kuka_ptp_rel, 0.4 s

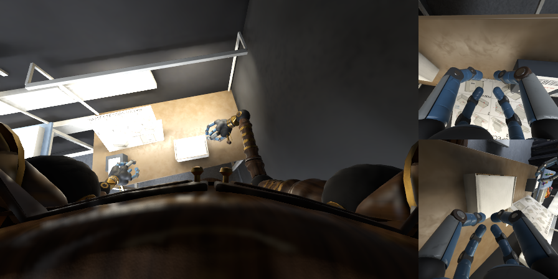R joints -18 2 12 80 44 -89 -54, 499 11 148, -15 68 -71, 58 65 50, 23, tips 0 -22 178, 21 0 178, 0 21 178, -21 0 178. L joints -18 -45 40 97 62 -36 -80, 274 532 103, 58 -4 -82, -69 52 -51, 41, tips 0 31 178, 30 0 178, 0 -30 178, -30 0 178. Torso joints 712. Base. Head 2 69. Camera 88 3 1130, 36 1 -93, 3 -100 0

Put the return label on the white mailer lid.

R: PTP_REL {A1 0.13, A2 0.15, A3 0.16, A4 -0.31, A5 0.28, A6 -0.13, A7 -0.25}
R: GRIP(10.6)
R: SET_thumb({thumb_x 0.0, thumb_y 3.8, thumb_z -1.8})
R: SET_index({index_x -3.9, index_y 0.0, index_z -1.9})
R: SET_middle({middle_x 0.0, middle_y -3.9, middle_z -2.0})
R: SET_ring({ring_x 3.0, ring_y 0.0, ring_z -1.7})
L: PTP_REL {A1 3.26, A2 -1.40, A3 3.03, A4 -6.92, A5 27.30, A6 9.29, A7 -32.02}
L: GRIP(31.7)
L: SET_thumb({thumb_x 0.0, thumb_y -3.2, thumb_z 2.3})
L: SET_index({index_x -1.3, index_y 0.0, index_z 2.5})
L: SET_middle({middle_x 0.0, middle_y 1.8, middle_z 2.4})
L: SET_ring({ring_x 1.3, ring_y 0.0, ring_z 2.5})
